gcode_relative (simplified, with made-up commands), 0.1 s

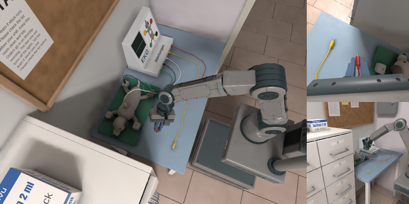R 536 233 108, 3 46 -89, 86 44 26, 11. Base. Camera 431 458 1022, 18 -35 -92, -92 -40 -3

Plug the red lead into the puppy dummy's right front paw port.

G91 G1 X22.5 Y1.2 Z8.0 A-3.5 B-3.2 C3.3 S0.0
